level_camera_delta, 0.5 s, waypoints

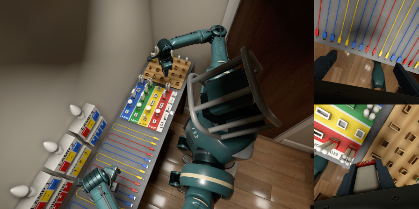R 13 881 710, 1 100 1, -35 0 94, 35. L -214 812 68, 0 100 0, 27 0 96, 110. Base. Camera 1045, -3 87 48, 100 4 0

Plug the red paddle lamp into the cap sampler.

R479492377499567500465 L500500500 B500500500
